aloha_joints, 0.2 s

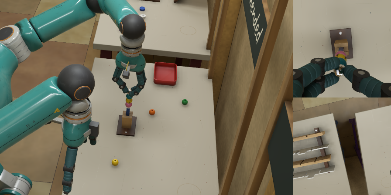R joints 166 73 -98 77 122 -115 -50, 497 -263 307, 0 0 -100, 0 100 0, 126, tips 0 -75 146, 12 74 147, -12 74 147. L joints 138 70 -77 97 -67 102 -120, 510 177 162, 1 0 -100, -100 -1 -1, 4, tips 0 10 145, 12 -11 146, -12 -11 146. Torso joints 311. Base. Camera 741 -940 1150, -11 74 -66, 97 22 8
[2.417, 1.224, -1.342, 1.685, -1.176, 1.789, -2.090, 0.03, 0.000, 0.010, 0.145, 0.012, -0.011, 0.146, -0.012, -0.011, 0.146, 2.895, 1.282, -1.709, 1.337, 2.138, -2.008, -0.868, 1.00, 0.000, -0.075, 0.146, 0.012, 0.074, 0.147, -0.012, 0.074, 0.147, 0.311, 0.000, 0.000, 0.000]

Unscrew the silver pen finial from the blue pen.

[2.468, 1.227, -1.412, 1.680, -1.151, 1.758, -1.634, 0.00, 0.000, -0.003, 0.138, 0.012, -0.001, 0.142, -0.012, 0.000, 0.142, 2.897, 1.281, -1.708, 1.335, 2.138, -2.010, -0.869, 1.00, 0.000, -0.075, 0.146, 0.012, 0.074, 0.147, -0.012, 0.074, 0.147, 0.310, 0.000, 0.000, 0.000]
